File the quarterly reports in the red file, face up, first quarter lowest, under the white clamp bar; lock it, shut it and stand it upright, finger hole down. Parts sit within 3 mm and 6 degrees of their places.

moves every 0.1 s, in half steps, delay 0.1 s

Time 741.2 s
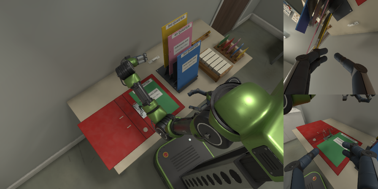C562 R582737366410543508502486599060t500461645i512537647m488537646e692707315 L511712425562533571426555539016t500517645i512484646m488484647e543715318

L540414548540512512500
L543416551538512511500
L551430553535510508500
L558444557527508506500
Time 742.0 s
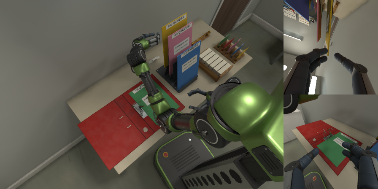C562 R582737366410543508502486599060t500461645i512537647m488537646e692707315 L530690446568513572428529563016t500517645i512484646m488484647e545713327

L509498504
hold
hold
L514498510
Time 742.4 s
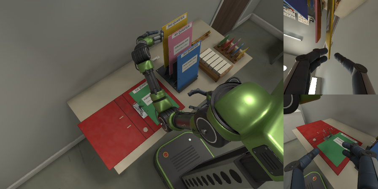C562 R583737366410543508502486599060t500461645i512537647m488537646e692707315 L532690447568513572428529563016t500517645i512484646m488484647e546713327

L528498521
L540498532
L540500532t500496500i500504500m500505500
L531500524i500505500
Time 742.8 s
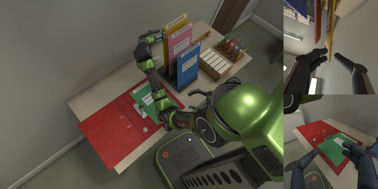C562 R583737366410543508502486599060t500461645i512537647m488537646e692707315 L536690451568513572428529563016t500517645i512484646m488484647e547712329

L521498515t500496500m500506500
L513498507t500496500i500505500m500506500
L509498506t500496500i500505500m500506500
L507498504t500496500i500505500m500501499
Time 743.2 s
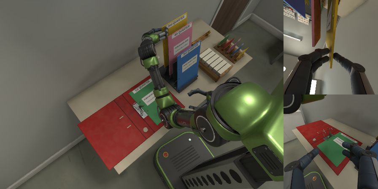C562 R583737366410543508502486599060t500461645i512537647m488537646e692707315 L540690454568513572428529563005t500512645i512490647m488491647e548712330

Lt500498500i500502500m500499499
Lt500488494i500509496m500511495
Lt500477486i500518490m500521490
Lt500470480i500526485m500527486
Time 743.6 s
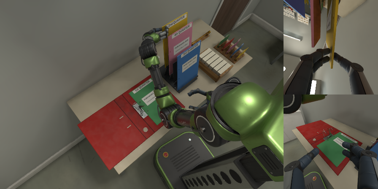C562 R583737366410543508502486599060t500461645i512537647m488537646e692707315 L541690455568513572428529563000t500509645i512492647m488492646e548712331

hold
Li500524486
hold
L489490493498502501500
L469472484495506503500
L447456473493510504500
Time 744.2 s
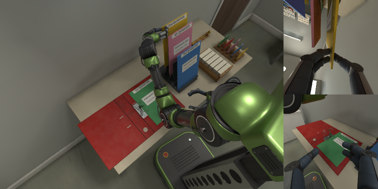C562 R583737366410543508502486599060t500461645i512537647m488537646e692707315 L540690454568513572428530563000t500509644i512493646m488493646e547711332

L431452461493516504500
L419456450493522503500
L410462438494528499500
L402472429493528494500
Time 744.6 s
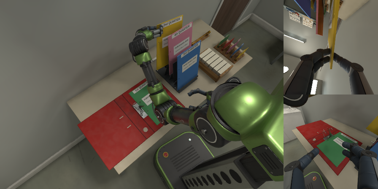C562 R583737366410543508502486599060t500461645i512537647m488537646e692707315 L528683448575518564434531569000t500508644i512493646m488493646e537707336

L397480422496526491500
L400490417496524489500
L405494414499520487500t500473482i500523487m500527484
L422500412498516489500
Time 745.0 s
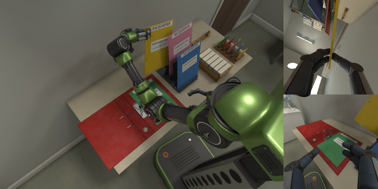C562 R582737366410543508502486599060t500461645i512537647m488537646e692707315 L511680435585515551447536577000t500508643i512493646m488493647e525702335

L445504409498514489500
L479508405499510494500
L511514400501508496500
L539518396502504499500t500475485m500529483
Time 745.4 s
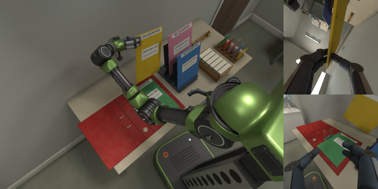C562 R582737366410543508502486599060t500461645i512537647m488537646e692707315 L502681419589511545455539580000t500506642i512493646m488492647e522704328

L560520395504504501500
L570522393504502501500
L576522395505502503500t500476486i500525486m500530482
L576524397
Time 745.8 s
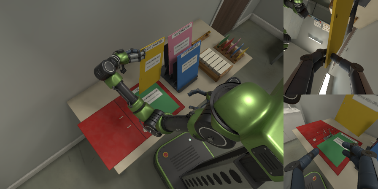C562 R582737366410543508502486599060t500461645i512537647m488537646e692707315 L512685401589511544456537581000t500506642i512493646m488492647e534713316

L575528401504502501500
L571534408504502501500
L567540417
L565544427
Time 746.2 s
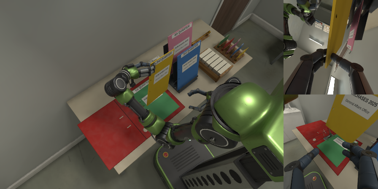C562 R582737366410543508502486599060t500461645i512537647m488537646e692707315 L523689386589512544455535582000t500506642i512493646m488492647e545718307

L560552436m500530481
L557558443
L555562449
L544550461
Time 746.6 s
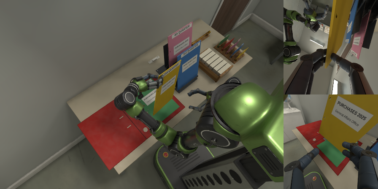C562 R582737366410543508502486599060t500461645i512537647m488537646e692707315 L534699374589512544455534583000t500506642i512493646m488492647e563721295

L528530476t500477487m500531480
hold
hold
L500500500
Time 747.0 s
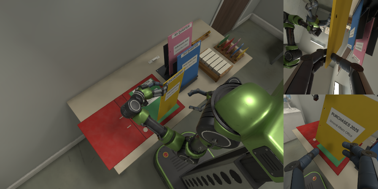C562 R583737366410543508502486599060t500461645i512537647m488537646e692707315 L539704370589511543455534583000t500507643i512493646m488492647e568720292

hold
hold
hold
L513510489
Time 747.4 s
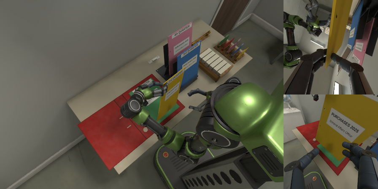C562 R582737366410543508502486599060t500461645i512537647m488537646e692707315 L539705370589512543456534583000t500507643i512493646m488492647e568720292

L518524486499500498500
L500534500491500494500t500478488m500532479
L471536526484500490500
L441538550477500486500
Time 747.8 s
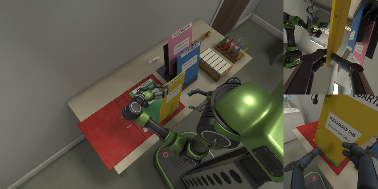C562 R583737366410543508502486599060t500461645i512537647m488537646e692707315 L540709369590511543456537582000t500507643i512493646m488492647e570720291

L423542564471496485500
L416550569466490486500
L418556567465486490500
L424562560465482494500
